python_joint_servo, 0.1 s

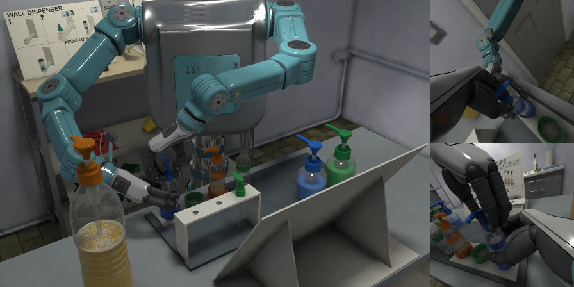R joints 61 39 -65 68 129 -52 -14, 538 -116 78, -41 73 -55, 87 50 1, 40, tips 14 19 124, 24 74 125, 7 74 125. L joints 91 1 -88 60 98 -55 -24, 536 -111 134, 0 1 -100, -19 98 1, 15, tips 15 -30 125, 22 -61 125, 7 -59 125. Torso joints 312. Base. Camera 1445 -40 707, -88 4 -48, 6 100 -2
right.servo_j([1.057, 0.674, -1.129, 1.182, 2.250, -0.912, -0.244])
right.gripper.move(0.040)
right.move_thumb(0.014, 0.019, 0.124)
right.move_index(0.024, 0.074, 0.125)
right.move_middle(0.007, 0.074, 0.125)
left.servo_j([1.586, 0.015, -1.532, 1.051, 1.704, -0.957, -0.426])
left.gripper.move(0.015)
left.move_thumb(0.015, -0.030, 0.125)
left.move_index(0.022, -0.061, 0.125)
left.move_middle(0.007, -0.059, 0.125)
torso.move(0.312)
base.move(0.000, 0.000, 0.000)

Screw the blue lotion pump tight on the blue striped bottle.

right.servo_j([1.057, 0.674, -1.129, 1.181, 2.250, -0.913, -0.244])
right.gripper.move(0.044)
right.move_thumb(0.015, 0.017, 0.124)
right.move_index(0.024, 0.075, 0.125)
right.move_middle(0.007, 0.076, 0.125)
left.servo_j([1.653, 0.069, -1.652, 1.262, 1.429, -0.843, 0.215])
left.gripper.move(0.000)
left.move_thumb(0.017, -0.059, 0.113)
left.move_index(0.020, -0.044, 0.118)
left.move_middle(0.006, -0.048, 0.120)
